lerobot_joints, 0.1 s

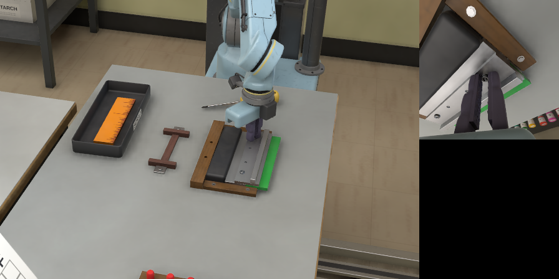R joints -6 26 9 107 -20 56 -52, 523 107 31, 0 1 -100, -82 57 0, 9. Torso joints 412. Camera 1795 258 903, -80 -16 -57, -21 98 3
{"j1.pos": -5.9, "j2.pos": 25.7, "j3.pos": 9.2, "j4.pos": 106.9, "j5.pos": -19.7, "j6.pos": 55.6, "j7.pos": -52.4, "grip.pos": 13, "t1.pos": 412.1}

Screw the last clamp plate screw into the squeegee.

{"j1.pos": -11.4, "j2.pos": 25.7, "j3.pos": 2.3, "j4.pos": 106.5, "j5.pos": -16.0, "j6.pos": 55.7, "j7.pos": -27.9, "grip.pos": 12, "t1.pos": 412.1}
